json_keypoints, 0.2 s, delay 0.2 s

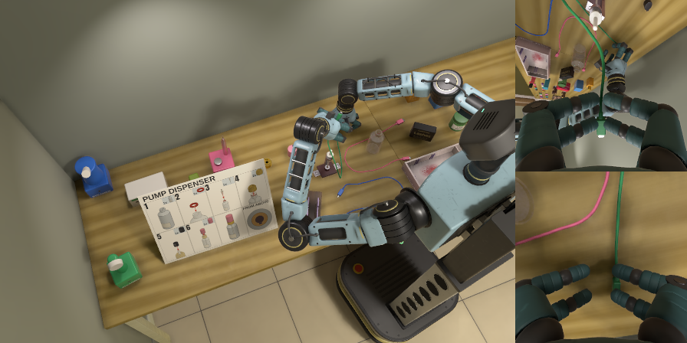R 527 37 14, -4 1 -100, 38 93 0, 24, tips 19 -20 109, 19 20 109, -19 20 109, -19 -20 109. L 435 159 270, 24 -67 -70, 94 33 0, 3, tips 19 10 109, 19 -10 109, -19 -11 110, -19 11 110. Base. Camera -139 738 1472, 41 -21 -89, -50 -86 -3
{"right": {"points": [532.2, 35.2, 134.1, 518.5, 16.6, 14.4, 535.2, 57.2, 14.2], "thumb": [18.6, -20.2, 109.4], "index": [18.6, 19.9, 109.1], "middle": [-18.6, 19.7, 109.1], "ring": [-18.6, -19.7, 109.1]}, "left": {"points": [406.4, 239.4, 354.5, 445.6, 162.5, 270.4, 423.7, 154.7, 270.5], "thumb": [18.6, 9.7, 109.2], "index": [18.6, -9.8, 109.3], "middle": [-18.6, -10.9, 109.9], "ring": [-18.6, 11.0, 109.8]}, "base": [0.0, 0.0, 0.000]}

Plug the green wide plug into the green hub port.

{"right": {"points": [536.6, 46.5, 127.5, 523.0, 28.0, 7.7, 539.9, 68.6, 7.6], "thumb": [18.6, -20.1, 109.7], "index": [18.6, 20.2, 109.2], "middle": [-18.6, 20.0, 109.2], "ring": [-18.6, -19.9, 109.2]}, "left": {"points": [406.2, 239.7, 354.4, 445.4, 162.7, 270.4, 423.6, 155.0, 270.5], "thumb": [18.6, 9.2, 109.4], "index": [18.6, -9.3, 108.9], "middle": [-18.6, 7.1, 95.9], "ring": [-18.6, -7.0, 95.8]}, "base": [0.1, 0.2, 0.000]}
